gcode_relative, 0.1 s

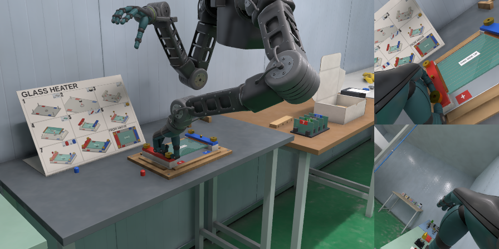R 419 42 449, 46 54 -70, 44 54 71, 96, tips 15 -12 123, 21 106 124, 4 106 125, -13 107 122. L 321 161 47, -1 1 -100, -53 85 1, 13, tips 17 -27 107, 17 -67 108, 6 -44 73, -10 -41 65. Base. Camera 528 1296 546, -22 -92 -31, -97 23 0

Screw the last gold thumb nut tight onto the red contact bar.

T2 G91 G1 X0.0 Y0.0 Z0.0 A-0.1 B-0.1 C9.4 S13.2
